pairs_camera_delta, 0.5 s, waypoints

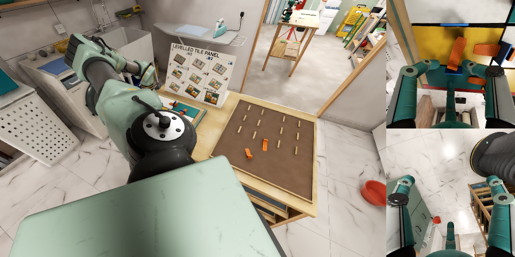R 461 565 14, 0 64 76, -33 -72 61, 142, tips 0 -82 147, 71 41 147, -71 41 147. L -239 -101 856, -10 64 76, 99 4 10, 51, tips 0 34 146, 29 -17 146, -29 -17 146. Base. Head 71 50. Camera 642, 0 -64 -76

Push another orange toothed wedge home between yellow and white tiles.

R: position x=+0 y=+0 z=+0 | L: position x=-5 y=+0 z=+7 rotation rx=+0.1 ry=+0.0 rz=+0.0 grip=-1 thumb thumb_x=+0 thumb_y=+0 thumb_z=+0 index index_x=+0 index_y=+0 index_z=+0 middle middle_x=+0 middle_y=+0 middle_z=+0 | base forward=+0 left=+0 turn_left=+0.0 | head pan=-0.1 tilt=+0.0
